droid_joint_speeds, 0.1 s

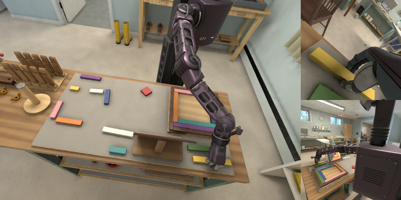R joints 80 24 -102 45 61 -50 62, 697 -226 29, 0 0 -100, 91 -40 0, 21, tips 12 21 105, 20 54 106, 6 55 106, -8 34 55, -18 33 50. Torso joints 647. Base. Camera 743 -583 665, -54 25 -81, 31 95 9

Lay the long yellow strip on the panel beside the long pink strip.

[0.00, 0.00, 0.00, 0.00, 0.00, 0.00, 0.00, 0.95, 0.005, 0.046, -0.017, 0.000, -0.018, -0.007, -0.001, -0.022, -0.006, 0.000, 0.000, -0.010, 0.000, 0.000, 0.000, 0.000, 0.000, 0.000, 0.00]
